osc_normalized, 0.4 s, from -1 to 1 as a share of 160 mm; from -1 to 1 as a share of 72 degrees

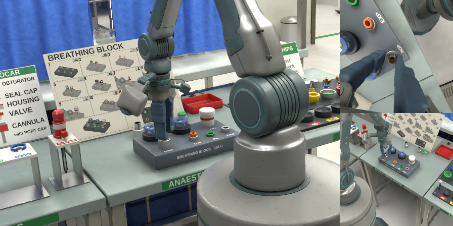R 433 107 92, -3 2 -100, -72 69 4, 28. Base. Camera -941 559 673, 89 -31 -34, -35 -93 -6

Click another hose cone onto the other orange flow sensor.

[0.152, 0.007, 0.333, 0.000, 0.000, 0.000, 0.34, 0.000, 0.000, 0.000]
